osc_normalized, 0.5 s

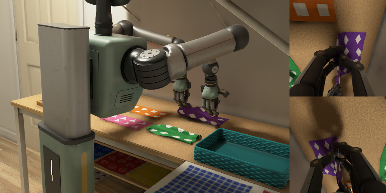R 632 -101 861, 23 1 -97, -97 -5 -24, 0, tips 0 -7 145, 23 -4 144, 0 9 149, -23 -4 144. L 619 73 863, 24 2 -97, 97 4 24, 0, tips 0 3 144, 23 4 144, 0 -12 150, -23 3 144. Base. Camera -658 -968 1373, 66 69 -28, 73 -69 3

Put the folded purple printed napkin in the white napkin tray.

[-0.234, -0.010, -0.202, -0.009, 0.135, 0.001, 1.00, 0.000, 0.000, 0.000, 0.000, 0.000, 0.000, 0.000, 0.000, 0.000, 0.000, 0.000, 0.000, -0.233, -0.008, -0.206, -0.007, 0.130, 0.000, 1.00, 0.000, 0.000, 0.000, 0.000, 0.000, 0.000, 0.000, 0.000, 0.000, 0.000, 0.000, 0.000, 0.000, 0.000, 0.000]
